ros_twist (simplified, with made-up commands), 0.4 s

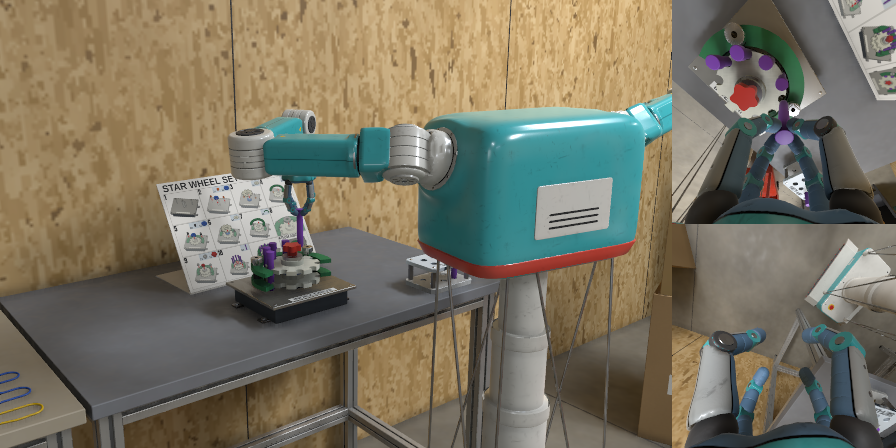R 281 -402 1002, 0 -1 -100, 20 98 -1, 56, tips 0 -35 123, 34 0 123, 0 35 123, -34 0 123. L 463 315 1072, 1 0 -100, 95 32 1, 13, tips 0 13 122, 13 0 122, 0 -13 122, -14 0 122. Base. Camera -1125 1016 1494, 86 -44 -25, -45 -89 0

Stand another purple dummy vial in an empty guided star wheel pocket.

right_twist: {linear: {x: 0.000, y: 0.000, z: 0.000}, angular: {x: 0.00, y: 0.00, z: 0.00}}
right_gripper: {position: 0.055}
right_thumb: {thumb_x: 0.000, thumb_y: 0.000, thumb_z: 0.000}
right_index: {index_x: 0.000, index_y: 0.000, index_z: 0.000}
right_middle: {middle_x: 0.000, middle_y: 0.000, middle_z: 0.000}
right_ring: {ring_x: 0.000, ring_y: 0.000, ring_z: 0.000}
left_twist: {linear: {x: -0.005, y: -0.001, z: -0.111}, angular: {x: 0.01, y: -0.03, z: 0.00}}
left_gripper: {position: 0.000}
left_thumb: {thumb_x: 0.000, thumb_y: 0.000, thumb_z: 0.000}
left_index: {index_x: 0.000, index_y: 0.000, index_z: 0.000}
left_middle: {middle_x: 0.000, middle_y: 0.000, middle_z: 0.000}
left_ring: {ring_x: 0.000, ring_y: 0.000, ring_z: 0.000}
cmd_vel: {linear: {x: 0.000, y: 0.000}, angular: {z: 0.000}}
